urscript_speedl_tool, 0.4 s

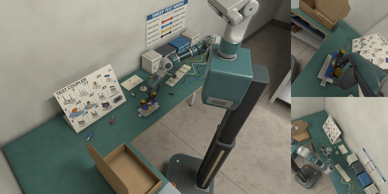R 64 983 970, 2 100 0, -80 2 -60, 39, tips 15 19 124, 23 73 125, 6 74 125, -10 41 65, -21 39 59. Base. Camera 1113, 0 72 69, 100 0 0

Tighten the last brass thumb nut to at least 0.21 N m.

speedl(in_tool([0.001, 0.001, -0.002, 0.00, -0.02, -1.74]), a=5)
rq_move(151)
set_thumb([0.000, 0.000, 0.000])
set_index([0.000, 0.000, 0.000])
set_middle([0.000, 0.000, 0.000])
set_ring([0.000, 0.000, 0.000])
set_little([0.000, 0.000, 0.000])
set_base([0.000, 0.000, 0.000])
